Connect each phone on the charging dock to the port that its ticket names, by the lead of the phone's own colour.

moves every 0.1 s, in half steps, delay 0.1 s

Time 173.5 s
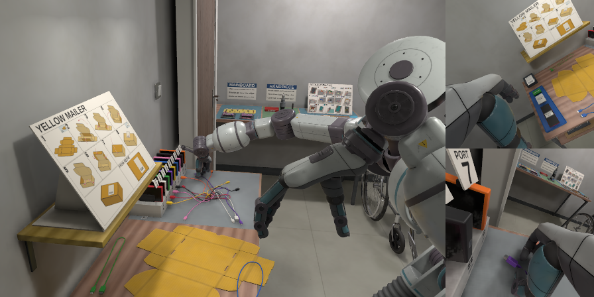C521 R473708691485599501539505592010t524537634i526580635m509554591e575612637 L539588384499600500600501493119t521514652i530370654m506370654e624606317

hold
hold
hold
hold
hold
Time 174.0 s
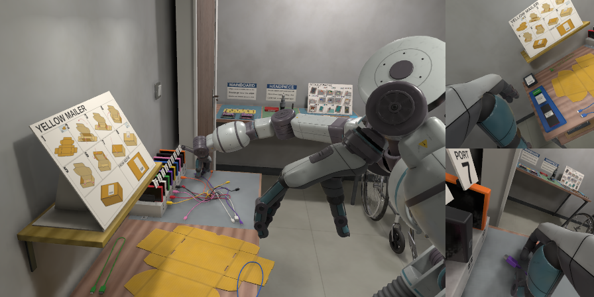C521 R473708691485599501539505592011t524536633i526581635m509555593e575612637 L539588384499600500600501493119t521514652i530370654m506370654e624606317

hold
hold
R501496498
R504490498t500502500i500498500
R512482497503500502500i500498499
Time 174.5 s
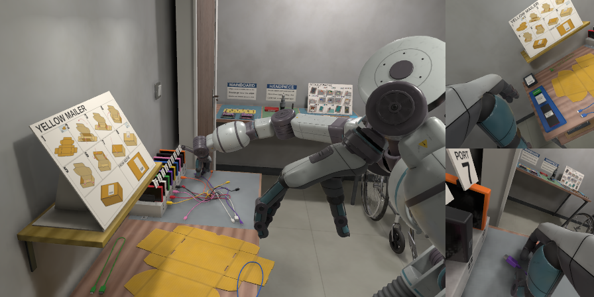C521 R473707691485599501539505592011t524536633i526581635m509555593e576612637 L539588384499600500600501493119t521514652i530370654m506370654e624606317

R520476498505500507500t501508497i501493497m500500498
R526472495510500510500t500502500i500498500m499500500
R528474494510502513500t501504499i501496499m500500499
R521486493508502509500t500497502i500501502m500500501
R507496498502500504500t500498501
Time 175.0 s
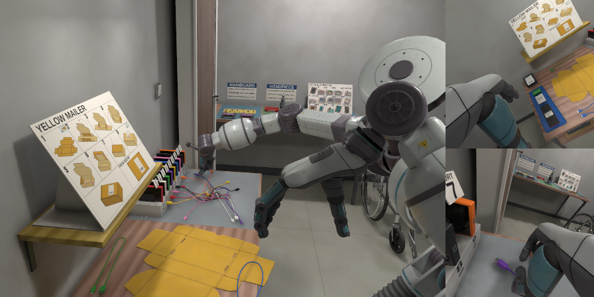C521 R478701690479597507539502592004t525541632i527576634m508554592e586607644 L539588384499600501600501492119t521514652i530370654m506370654e624606317

Ri499502501
hold
R500500500
hold
hold
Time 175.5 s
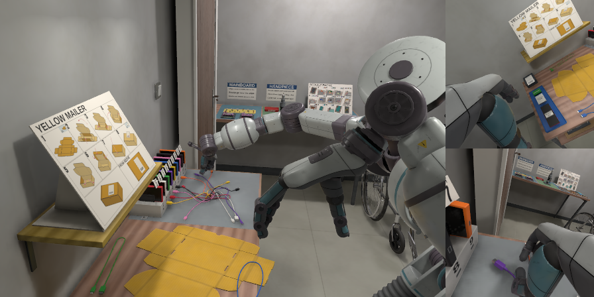C521 R479701690477597508539502592006t524540633i526577635m509555593e588607645 L539588384500600500600500493119t521514652i530370654m506370654e624606317

hold
hold
hold
hold
hold
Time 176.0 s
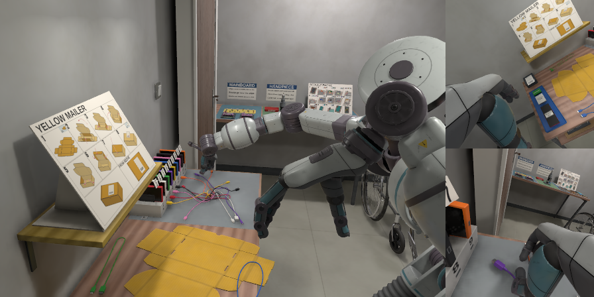C521 R479701690477597508539502592006t524540633i526577635m509555593e588607645 L539588384499600500600501493119t521514652i530370654m506370654e624606317

hold
hold
hold
hold
hold
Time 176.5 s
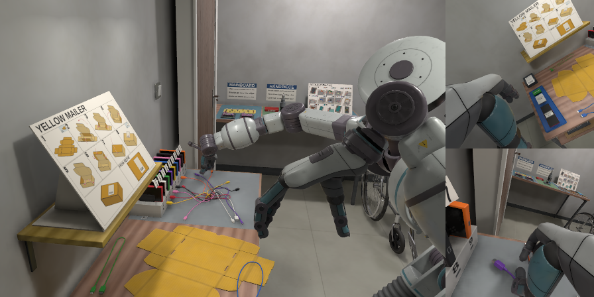C521 R479701690477597508539502592006t524540633i526577635m509555593e588607645 L539588384499600500600501493119t521514652i530370654m506370654e624606317

hold
hold
hold
hold
hold
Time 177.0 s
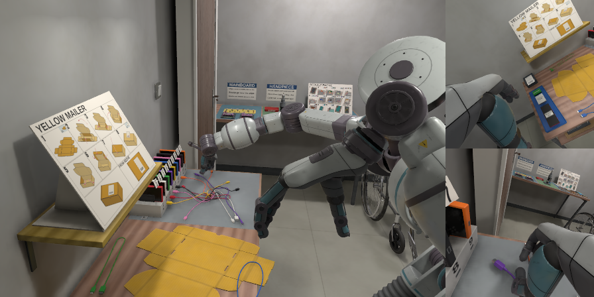C521 R479701690477597508539502592006t524540633i526577635m509555593e588607645 L539588384499600500600501493119t521514652i530370654m506370654e624606317

hold
R497502500498504503500
R493502502493508505500
R486506502485514509500
R479508504479520511500
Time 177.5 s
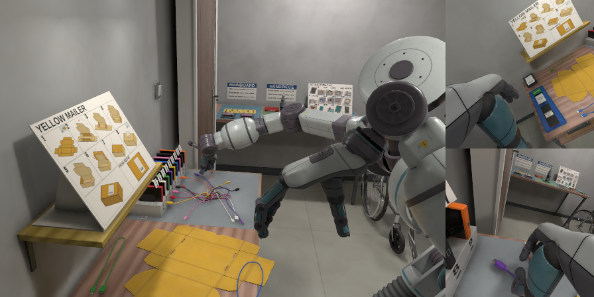C521 R479701690476597507541503591006t524540633i526577635m509555593e587607645 L539588384499600500600501493119t521514652i530370654m506370654e624606317

R476510504477522513500
R478510506479520511500
R485514503485514509500
R492518504492508504500
R495520503
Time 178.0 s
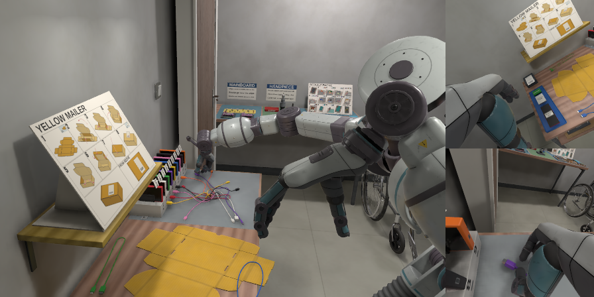C521 R473704691467594494555524580006t524539633i526577635m509555593e582611641 L539588384499600500600501493119t521514652i530370654m506370654e624606317

R496516502e489502491
R499514502
R499508502
hold
hold
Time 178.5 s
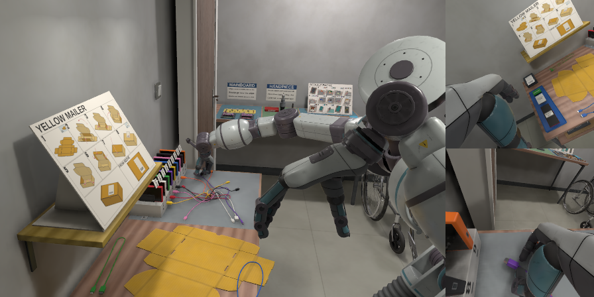C521 R472707691466594494556525579006t524539633i526577635m509555593e579612639 L539588384499600500600501493119t521514652i530370654m506370654e624606317

hold
Rt499504500i500497501
Rt500506500i501496501
Rt500505500i501495500
Rt500504500i500495500
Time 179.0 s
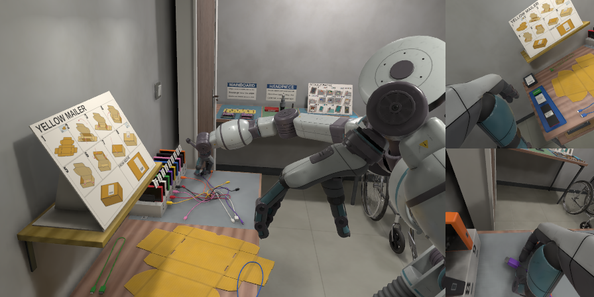C521 R472707691466594494556525579002t524543633i527574636m509555593e579612639 L539588384499600501600501492119t521514652i530370654m506370654e624606317

Rt500502498i500497498m500500499
R498506499t501504497i501497498m500500498
Rm500500497
Ri500497500
Rt500502500i500497500m500500498
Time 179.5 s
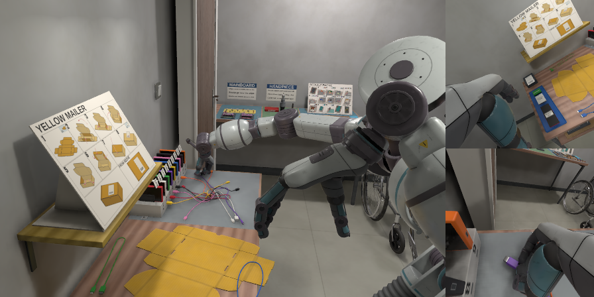C521 R472707691466594494556525579000t525546632i528570634m509555591e579612639 L539588384499600500600501493119t521514652i530370654m506370654e624606317

Rt500503499
Rt500504499i500497499m500500499
Rt500504499i500497499m500500499
Rt500504499i500496499m500500499
Ri501496499m500500499
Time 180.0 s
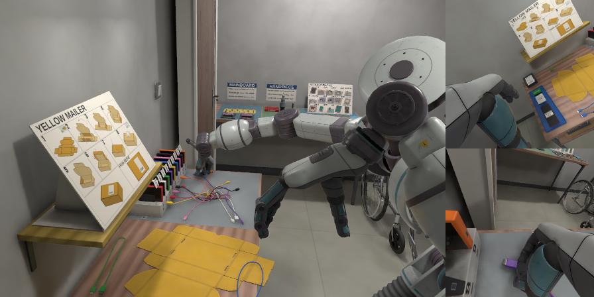C521 R472708691466594494556525579000t525549631i528567633m509555589e579612639 L539588384499600500600501493119t521514652i530370654m506370654e624606317

Rt500505498i501495498m500500499
R500500500t500506498i501494498m500500499
R500494500t501506498i501494498m500500499
R500486500t501507497m500500499
R500478500t501508496i501493497m500500499
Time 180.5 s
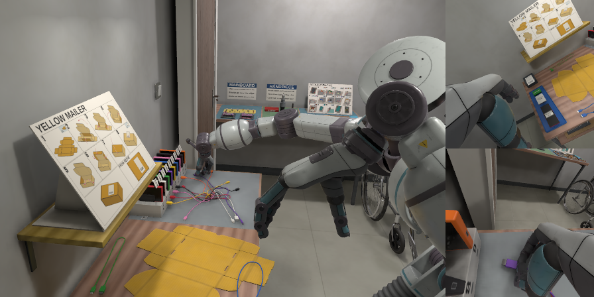C521 R472707691466594494556525579000t524550632i528565634m509555587e579612639 L539588384499600500600501493119t521514652i530370654m506370654e624606317

R500474500t501509496i501492496m500500499
R502480501t502510495m500500499
Rt502511495i502491495
Rt501508496i501493497m500500496
Rt501503498i501498499
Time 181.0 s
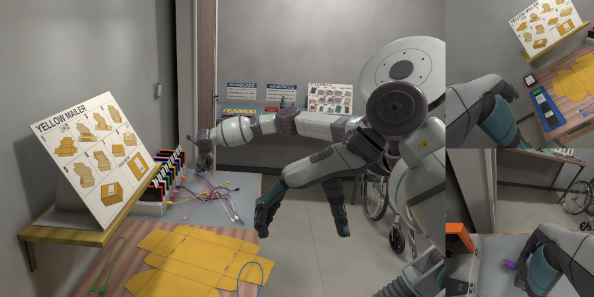C521 R472702691466594494556525579000t524550632i528565634m509555585e581610641 L539588384499600500600501493119t521514652i530370654m506370654e624606317

R498500499t500499499i500501500m500500496
Ri500501500m500501498
Rm500500501
Rm500500503
hold
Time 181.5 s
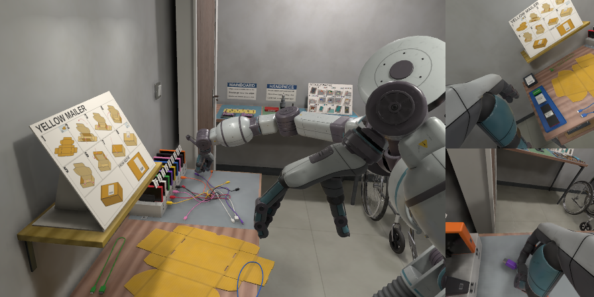C521 R472703691466594494555525579000t524549632i528566635m509555581e580610640 L539588384499600500600501493119t521514652i530370654m506370654e624606317

Rm500500502
Rm500500502
hold
R500500500501500498500t501501500
R500500500505502497500t501498500i500503500m500500503
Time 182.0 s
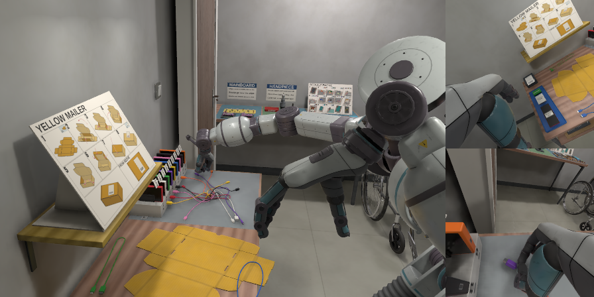C521 R472703691466594494555525579000t524549632i528566635m509555585e580610640 L539588384499600500600501493119t521514652i530370654m506370654e624606317

R498500499512502491500t500493501i499509501m500499506
R498502496520504485500t500491501i498511501m500500507
R498504493524506483500i499507501
R495506493522506484500i499503500
R497510498517504488500
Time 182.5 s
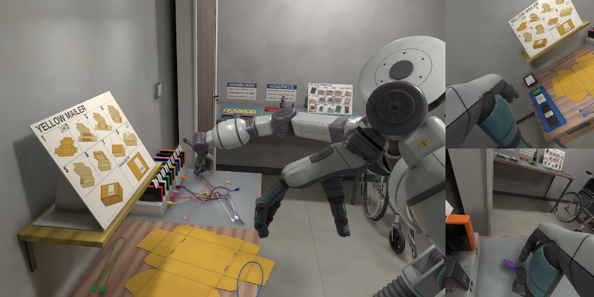C521 R472703691474597506559511580005t524541633i526577636m509555592e575611636 L539588384499600500600501493119t521514652i530370654m506370654e624606317

R497516500
R499520502
R500518503
R499516502
R497512500
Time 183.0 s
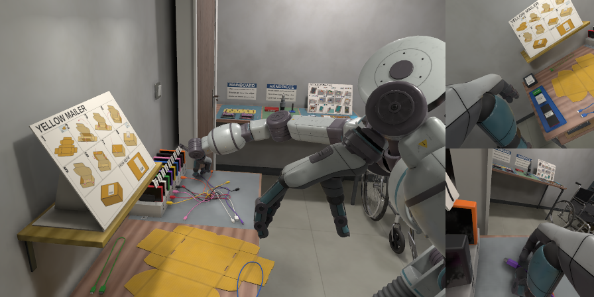C521 R472707691480597513561502579007t524539633i526577636m509555593e570614632 L539588384499600500600501492119t521514652i530370654m506370654e624606317

R497508500
hold
hold
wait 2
R500506500t500504500i500497500
R500510500t500506500i500495500
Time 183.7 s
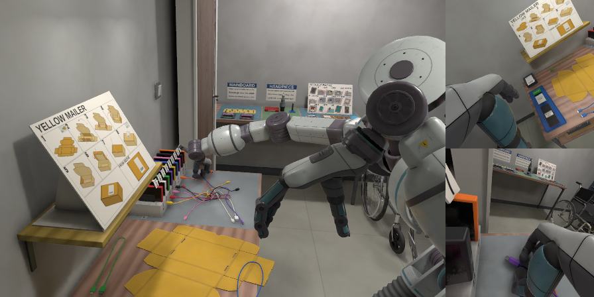C521 R471708692480597514561502579006t524539633i526577635m509555593e569615631 L539588384499600500600501493119t521514652i530370654m506370654e624606317

R500512500i501495500
Ri501495500
Rt500502501i501496501
Ri500496501
Rt500502501i500496501
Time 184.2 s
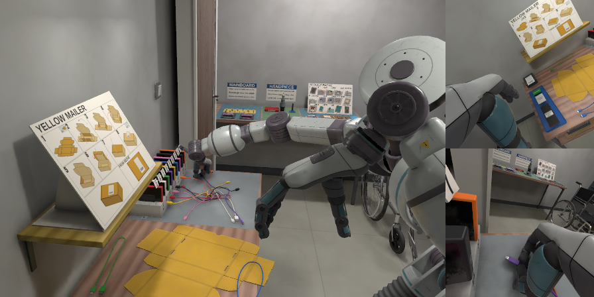C521 R472708691480597514561502579000t524545633i528571635m509555593e569615630 L539588384499600501600501493119t521514652i530370654m506370654e624606317

Rt500503500i500501500
Rt500503500
Rt500503499i501495498m500500499
Rt501511494i502485493m500500497
R500508503t503519488i504478487m500499496
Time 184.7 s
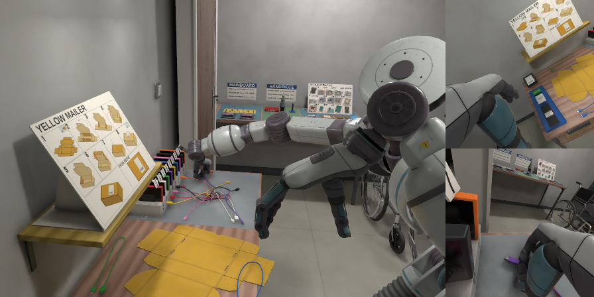C521 R471709691480597514561502579000t525548632i528569635m509555593e568615630 L539588384499600501600501493119t521514652i530370654m506370654e624606317

R502496501t503521487i504479486m500500496
R502482501i504481487m500500496
R500470500t503520489i503483489m500500496
R500468500t503516491i503485491m500500496
R500480500t502513494i502488494m500500496
